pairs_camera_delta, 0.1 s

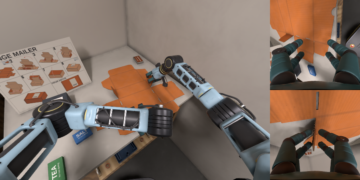R 104 -71 758, -38 28 88, -89 17 -43, 15, tips 18 -15 131, 19 16 131, -19 16 131, -19 -16 131. L 16 129 516, -22 21 95, 35 93 -12, 58, tips 18 37 131, 19 -37 131, -19 -37 131, -19 37 131. Base. Head -6 48. Camera 568, 0 -67 -75

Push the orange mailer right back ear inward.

R: position x=+0 y=+1 z=+1 rotation rx=+0.1 ry=+0.1 rz=+0.1 grip=-9 thumb thumb_x=+0 thumb_y=+5 thumb_z=+0 index index_x=+0 index_y=-5 index_z=+0 middle middle_x=+0 middle_y=-5 middle_z=+0 ring ring_x=+0 ring_y=+5 ring_z=+0 | L: position x=+0 y=+0 z=+0 grip=+1 thumb thumb_x=+0 thumb_y=+0 thumb_z=+0 index index_x=+0 index_y=-1 index_z=+0 middle middle_x=+0 middle_y=+0 middle_z=+0 ring ring_x=+0 ring_y=+1 ring_z=+0 | base forward=+0 left=+0 turn_left=+0.0 | head pan=-0.1 tilt=+0.0
